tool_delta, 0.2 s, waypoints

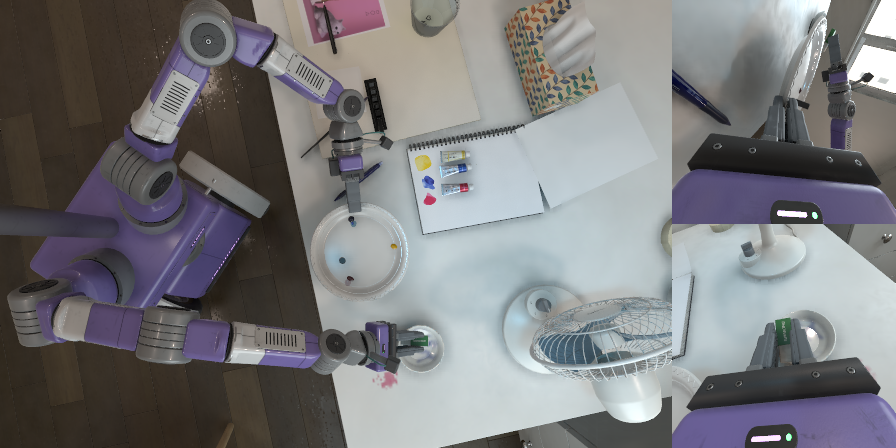R 174 1000 -210, 86 51 -2, -2 -1 -100, 21. L 39 1012 93, 11 39 -91, 7 -92 -38, 7. Camera 1825, 0 100 5, 100 0 0

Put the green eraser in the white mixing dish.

R496528520491503506480 L500500500500500500493
